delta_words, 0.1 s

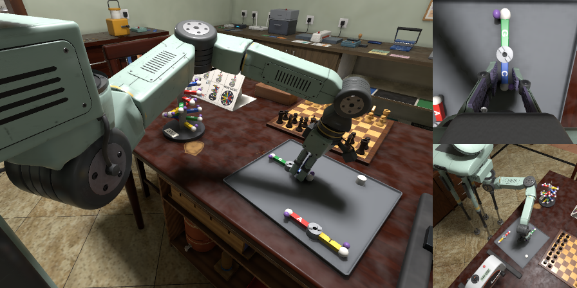R 248 432 513, -16 97 19, 75 0 66, 29. Base. Camera 461, 0 56 83, 100 -1 0

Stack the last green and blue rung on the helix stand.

R right 0 close 29 B500500500
